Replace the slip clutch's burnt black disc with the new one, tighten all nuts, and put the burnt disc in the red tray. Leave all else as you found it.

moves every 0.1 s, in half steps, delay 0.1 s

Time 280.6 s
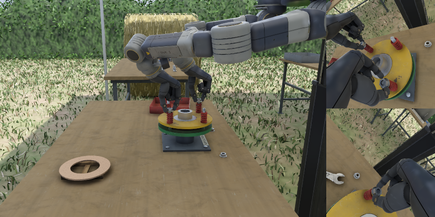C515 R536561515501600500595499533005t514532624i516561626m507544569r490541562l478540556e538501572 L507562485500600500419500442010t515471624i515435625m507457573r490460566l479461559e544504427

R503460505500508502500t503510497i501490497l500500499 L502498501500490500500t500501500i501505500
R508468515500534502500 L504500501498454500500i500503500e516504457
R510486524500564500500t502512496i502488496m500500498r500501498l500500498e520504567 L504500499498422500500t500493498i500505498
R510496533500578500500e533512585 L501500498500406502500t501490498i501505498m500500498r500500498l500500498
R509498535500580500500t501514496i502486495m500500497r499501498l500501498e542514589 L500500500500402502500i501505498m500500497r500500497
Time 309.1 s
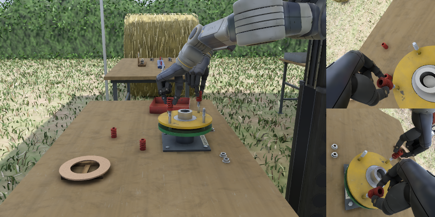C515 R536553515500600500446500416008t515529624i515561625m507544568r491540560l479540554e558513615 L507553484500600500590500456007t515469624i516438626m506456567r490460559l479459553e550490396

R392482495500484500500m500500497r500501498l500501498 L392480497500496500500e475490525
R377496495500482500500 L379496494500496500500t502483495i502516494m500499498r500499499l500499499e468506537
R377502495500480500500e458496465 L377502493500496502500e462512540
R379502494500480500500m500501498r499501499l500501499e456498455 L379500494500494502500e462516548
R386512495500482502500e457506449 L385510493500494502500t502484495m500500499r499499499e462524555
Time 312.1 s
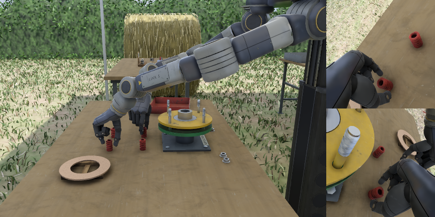C515 R482592513500600500472500404023t515520624i515573626m506544570r490540563l478541556e543528590 L453592482500600500593500462022t515479624i515427626m506457571r490460562l478460556e535514425

Rm500500502r500500502l500500502 Lm500500502r500500502
Rm500500502r500500502 Lm500500502r500500502l500500502
Ll500500501
R502480500l501500501 L502480501
R502452500r500499501 L502450501
R501428506500506500500l500499501 L507426494500498500500
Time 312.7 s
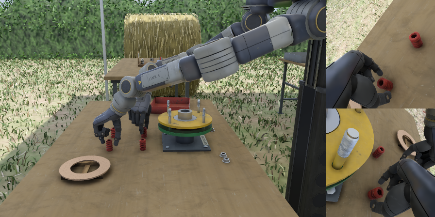C515 R482590513500600500472500404023t515520624i515573626m506543574r490541566l478540558e543527591 L453590483500600500593500462022t515479624i515427626m506457574r490460566l478461559e535513425

R499414515500514500500l500499501e494456528 L513414486500496500500e500450467
R494414528500530500500 L524414472500488500500
R490428544500550500500 L539424449500480500500
R488444552500560500500 L550436434500476500500
R487456555500562498500 L556444425500472498500e540460435
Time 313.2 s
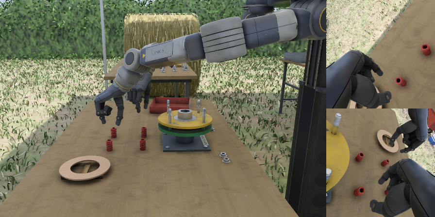C515 R480569520499600500450500413023t515520624i515573626m506543574r490540567l478539559e544517600 L458569476499600500596501471022t515479624i515427626m506457574r490460566l478461559e538501413

R485462555500564498500 L559448422500470498500e543458440
R485464557500564500500 L559450422500470500500e551464440
R487464557500564500500 L551456430500474500500e547472449
R487466555500564500500 L542466444500480498500e537478466
R484466553500560500500 L527478467501486498500e524484480
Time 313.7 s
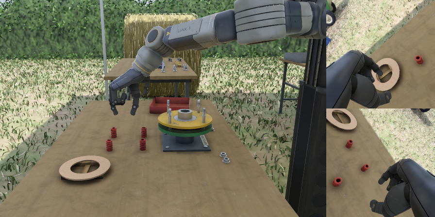C515 R476558535500600500410500457023t515520624i515573626m506543574r490540567l478539559e549510608 L473555455499600500600501497022t515479624i515427626m506457574r490460566l478461559e551490395

R485468549500556500500 L511490487
R492478535500540500500
hold
R502498501500504500500
hold
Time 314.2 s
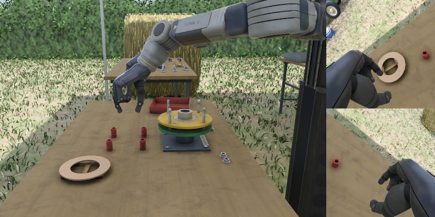C515 R472552546500600500400500497023t515520624i515573626m506543574r490540567l478539559e548508609 L476552451500600500600500503022t515479624i515427626m506457574r490460566l478461559e554488392

hold
Lt500501500i500498500m500500501
Lt500509501i501489501m499499512r500500503l501500502
Lt500520501i500478500m498484535r499500526l502504514
Lt500527499i504474499m497453547r497474551l499488540
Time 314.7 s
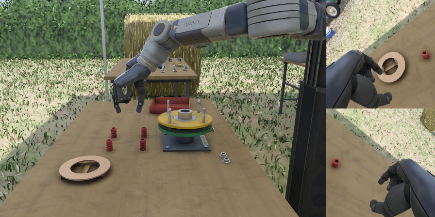C515 R473552546500600500400500497023t515520624i515573626m506543574r490540567l478539559e548508609 L476552451500600500600500503032t515485625i516419627m506457583r490461569l479462561e554488392

Lt500523497i502480497m498442534r497438548l494455545
Li505490498m500456513r498437525l491435524
Lt500506499m501479501r500461503l494453503
Lr501486498l499479494
Ll501493497
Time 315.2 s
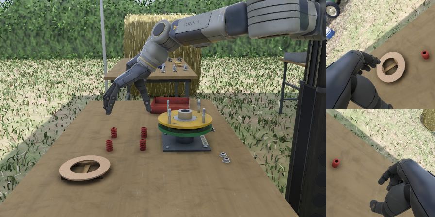C515 R473552546500600500400500497023t515520624i515573626m506543574r490540567l478539559e548508609 L476552451500600500600500503096t515512623i521395624m504395626r487396622l471402606e554488392

Ll500495497
Rt500499500i500502500m500500501
Rt500492501i500511501m500499511r500500503l501499501
Rt500480501i501520501m498513534r499503528l501497516
Rt501475500i505524499m497543546r497530551l499512540
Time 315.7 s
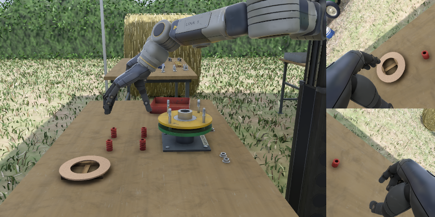C515 R473552546500600500400500497031t515515625i515581627m506542583r490539570l479538561e548508609 L476552451500600500600500503096t515512623i521395624m504394626r488393622l472396602e554488392

Rt500477498i505521497m498554535r495563547l493546545
Rt500486497i504512498m500543514r498561523l492566523
Rm501525502r501531503l495546502
Ri501501500m500512500r501512498l499522493
Rt500499500l500507497
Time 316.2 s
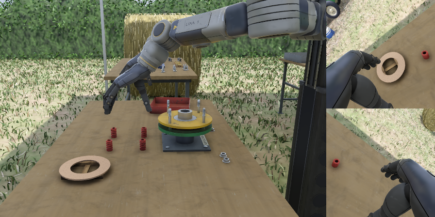C515 R473552546500600500400500497096t515489623i521606624m504603626r487602623l472599605e548508609 L476552451500600500600500503096t515512623i521395624m504394626r488393622l472396602e554488392

Rr500504499l500504498
R510500500501510494500t500514502i500493501m500492500r500493500l500496502e493492496 L510500500501490496500t500488501i500507501m500507499r500507500l501505503
R527502502498530484500t500517502i500488501m500488500r500488500l501492504e482486486 L527502502502468483500t500484501i500512501m500511499r500512500l501508505
R542502502496548474500t500514501i500487501m500489500r500489500e476490479 L542502502506450474500t500486501i500513501m500512500r500511500
R550502502493558471500t500510500i500489500m500489500r500489500l500495502e475500473 L549502500509442471500t500488500i500511500m500513500r500511500l500507503
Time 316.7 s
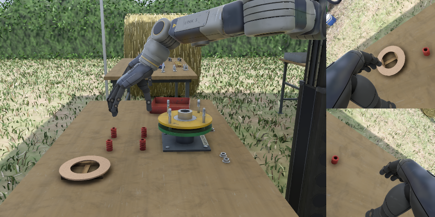C515 R477552546508600498401508513079t515502625i521595626m504597626r487597622l472598606e547506608 L480553451508600502598492519080t515499624i521405626m504403625r488403622l472402605e553487394

R552504504489562470500t500510500i500489500m500488500r500489500l500493503e483504480 L553504499513438470500t500487500i500511500m500512500r500511500l500512503
R555504505484564469500t500511500i500490500m500488500r500489500l500489502 L555504499518438471500t500488500i500510500m500512500r500511500l500513502
R555504507481564472500t500510500i500489500m500488500r500488500l500483502 L555506499521438474500t500489500i500511500m500512500r500511500l500510500
R557506507479562474500t500509500i500488500m500488500r500488500e516530506 L557506498523438476500t500491500i500511500m500512500r500512500e515522486
R560506508476562477500t500509500i500488500m500487500r500488500l500489500e523512519 L559504498526438479500t500491500i500513500m500512500r500512500l499507499e527522475
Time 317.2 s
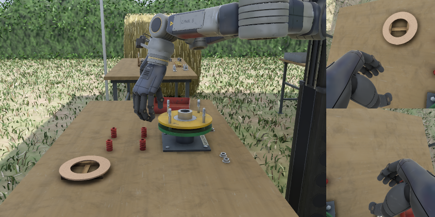C515 R492554546527592472431538561046t515517625i521578626m504578626r487579622l472580609e544510604 L495554452525592529565462565044t515481625i521423626m504423625r488420622l473421610e551489395

R560506508472562480500t500510500i500489500m500488500r500488500l500489500e537506534 L559506496529436483500t500491500m500511500r500513500l499510500e540530470
R560506508470562485500t500504500m500494500r500494500l500496500e549512540 L561506497532438486500t500497500i500507500m500505500r500506500l500510500e556538466
R562506508468564487500t500505499m500497499r500496500l500495500e565534538 L564506499533438490500t500496500m500503500r500504499l500505500e567544461
R565512505467562490500t500505499i500497499m500498499e579560528 L563510503534438494500t500496499i500505499l500503500e579550462
R565520497468562495500t500503500i500499500m500499500e593576519 L564520509533438498500t500498500i500501500l500501500e589558468
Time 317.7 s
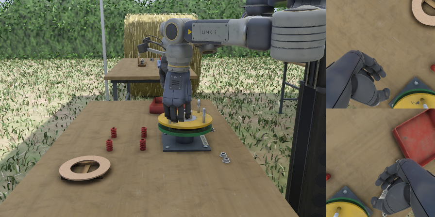C515 R508555547512575435481566573022t515528624i521565626m504565625r487566622l472568610e557515613 L511555453507575565514434574022t515472625i521435626m504435625r488434621l472432609e565498386

R557530482471554499500t500502499i500498499m500499500e587576502 L555532522529446501500e578560483
R541544465480538501500t500499500i500501500e562566485 L536544539521462501500i500499500
R522554454490522500500t500499500e529552476 L520554547511478502500
R509556453496508499500e508546467 L506556548
R503550454m500501500e496538468 L499550546
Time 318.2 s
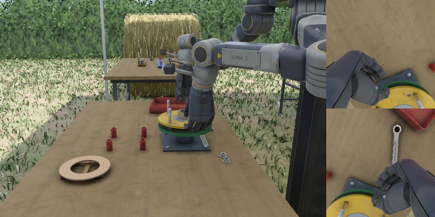C515 R518566538485561422507579560020t515529624i521564625m504564625r487565622l472567610e577534613 L520566462480561577489421560020t515471625i521436625m504435625r488435621l472433609e581513382

R502544458e491524473 L500544541
R505534470 L504532532500500500500
R505514486 L504514516
hold
hold
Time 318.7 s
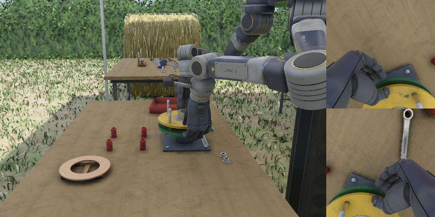C515 R518575530485560422507580560020t515529624i521564625m504565625r487565622l472567610e576541606 L520575470480561577489421560020t515471625i521436625m504435625r488435621l472433609e575519387

hold
hold
R501500485 L499500515
R501498471 L499500529
R503496470 L499498531
R504494474 L500494525
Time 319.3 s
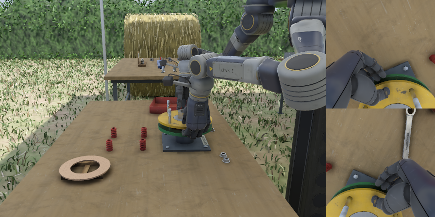C515 R518574526485561422507579560020t515529624i521564625m504565625r487565622l472567610e573541605 L519575474480561577489421560020t515471625i521436625m504435625r488435621l472433609e572520388

R503490479 L503490520
R504488483m500498500 L502488518r500501500
R505488486m500496499r501496499 L503488512m499502500
Ri499496499r501494498 Lm499504499r500505499
Rm501493498r501492498 Li499505499r500506499
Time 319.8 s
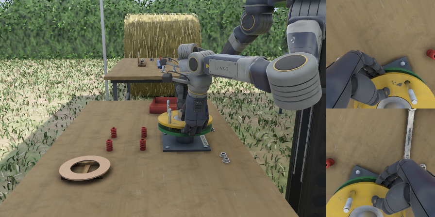C515 R518573522485561422507579561024t515529624i521568626m504569627r487570623l472567610e570541603 L519573478480561576489421560024t515471625i521432626m504433626r488431622l472433609e568521391

Ri499494499m501493498r500492497 Li499506499m500505498r500507499
Ri500493499m501493498r500492498 Li500507498r500507499
Ri500495499m500495498r500495498l500498500 Lt500499500r500505499l500501500
R503494497t500504500i500498499m500498499r500499500l500495500 L503494505t500494500i500504499m501502499r500502499
R501490498i500500499m499500499 L503490503t500497500i500502500
